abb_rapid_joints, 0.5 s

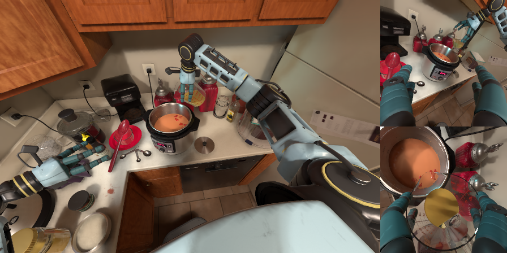R joints 76 36 -57 77 58 -94 51, 639 -244 371, 36 -3 -93, 88 -33 35, 112, tips 19 -65 130, 19 67 130, -19 63 131, -19 -62 132. L joints -5 22 15 126 -97 74 -111, 459 172 349, 50 -81 -30, -70 -58 41, 112, tips 19 66 131, 19 -66 131, -19 -66 131, -19 66 131. Torso joints 942. Base. Head -25 49. Camera 126 -33 729, 59 -27 -76, -42 -91 0
T_ROB_R: MoveAbsJ [75.8,35.8,-56.5,77.0,58.5,-94.0,50.9], vmax, fine, tool0;
T_ROB_R: g_MoveTo 111.7;
T_ROB_R: Set_thumb [18.7,-65.4,130.3];
T_ROB_R: Set_index [18.6,67.4,129.6];
T_ROB_R: Set_middle [-18.6,63.1,131.4];
T_ROB_R: Set_ring [-18.6,-61.5,131.7];
T_ROB_L: MoveAbsJ [-4.7,22.2,15.1,125.8,-96.7,74.1,-110.8], vmax, fine, tool0;
T_ROB_L: g_MoveTo 111.7;
T_ROB_L: Set_thumb [18.6,66.1,131.0];
T_ROB_L: Set_index [18.6,-66.1,131.0];
T_ROB_L: Set_middle [-18.6,-66.1,131.0];
T_ROB_L: Set_ring [-18.6,66.2,131.0];
Set_torso [942.1];
Set_base [0.0,0.0,0.0];
Set_head [-24.8,49.2];

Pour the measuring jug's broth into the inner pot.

T_ROB_R: MoveAbsJ [76.9,32.9,-60.9,76.5,53.5,-95.0,49.0], vmax, fine, tool0;
T_ROB_R: g_MoveTo 101.8;
T_ROB_R: Set_thumb [17.5,-45.9,134.6];
T_ROB_R: Set_index [19.6,35.8,135.6];
T_ROB_R: Set_middle [-17.6,28.4,135.3];
T_ROB_R: Set_ring [-17.6,-26.4,135.6];
T_ROB_L: MoveAbsJ [-4.7,22.2,15.1,125.9,-96.6,74.1,-110.9], vmax, fine, tool0;
